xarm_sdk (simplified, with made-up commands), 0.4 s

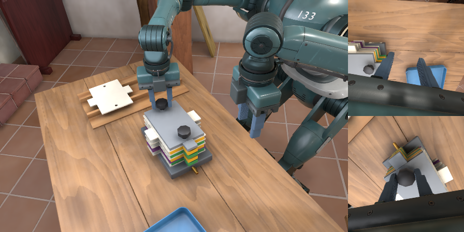R 555 -20 132, 0 -1 -100, -92 39 -1, 36. L 466 245 223, 0 0 -100, 23 97 0, 49. Base. Camera 801 568 671, -32 -66 -68, -87 48 -7
right.set_servo_cartesian([555.2, -20.3, 132.2, -179.6, -0.5, -113.0])
right.set_gripper_position(277)
left.set_servo_cartesian([466.4, 245.2, 223.1, 179.8, 0.1, 166.5])
left.set_gripper_position(378)
base.move(0.0, 0.0, 0.0)

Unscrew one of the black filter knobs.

right.set_servo_cartesian([556.9, -21.2, 132.2, -179.1, -0.6, -113.0])
right.set_gripper_position(0)
left.set_servo_cartesian([466.6, 245.2, 222.9, 179.8, 0.0, 166.5])
